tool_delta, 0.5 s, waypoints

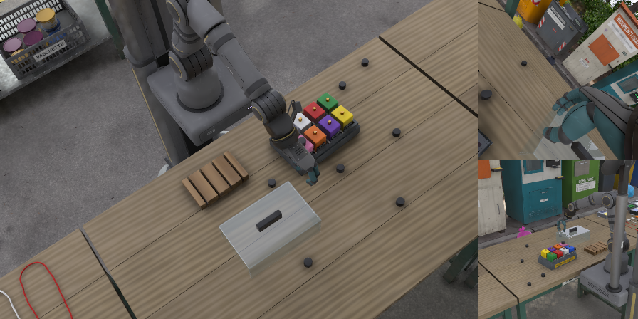R 47 1147 641, 0 100 1, 63 1 -78, 32, tips 13 17 104, 20 61 105, 6 62 105. Base. Camera 1285, -9 85 51, 99 10 0

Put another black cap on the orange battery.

R401619508499499490501t500500500i500500500m500500500 B500500500
